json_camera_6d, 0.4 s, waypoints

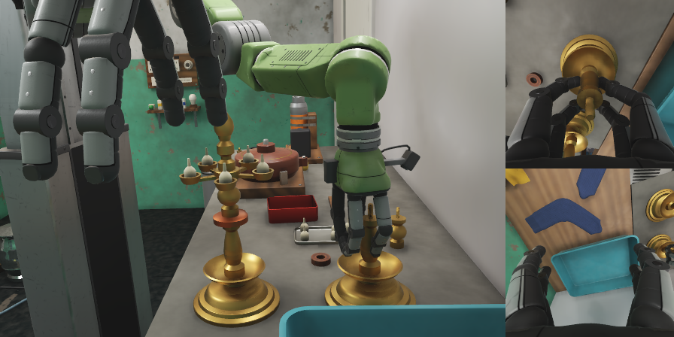R -68 -27 292, 6 96 27, 31 -27 91, 126, tips 18 -74 147, 18 74 147, -18 74 147, -18 -74 147. L 156 114 672, 6 96 26, 17 25 -95, 20, tips 18 17 144, 18 -19 144, -18 -4 145, -18 4 144. Base. Camera 391, -6 -96 -27
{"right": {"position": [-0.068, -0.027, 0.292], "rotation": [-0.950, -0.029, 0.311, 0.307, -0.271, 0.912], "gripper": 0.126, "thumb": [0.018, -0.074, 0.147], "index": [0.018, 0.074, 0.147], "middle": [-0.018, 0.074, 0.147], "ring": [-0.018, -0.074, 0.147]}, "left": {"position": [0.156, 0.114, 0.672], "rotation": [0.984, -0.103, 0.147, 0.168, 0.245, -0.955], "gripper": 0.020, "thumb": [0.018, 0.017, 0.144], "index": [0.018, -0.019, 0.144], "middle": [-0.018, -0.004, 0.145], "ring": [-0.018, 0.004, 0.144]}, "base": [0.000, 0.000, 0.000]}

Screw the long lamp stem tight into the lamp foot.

{"right": {"position": [-0.067, -0.026, 0.292], "rotation": [-0.950, -0.030, 0.310, 0.307, -0.271, 0.913], "gripper": 0.126, "thumb": [0.018, -0.074, 0.147], "index": [0.018, 0.074, 0.147], "middle": [-0.018, 0.074, 0.147], "ring": [-0.018, -0.074, 0.147]}, "left": {"position": [0.155, 0.121, 0.679], "rotation": [0.997, -0.067, 0.046, 0.062, 0.266, -0.962], "gripper": 0.005, "thumb": [0.018, -0.025, 0.116], "index": [0.018, 0.037, 0.096], "middle": [-0.018, 0.046, 0.089], "ring": [-0.018, -0.046, 0.090]}, "base": [0.000, 0.000, 0.000]}
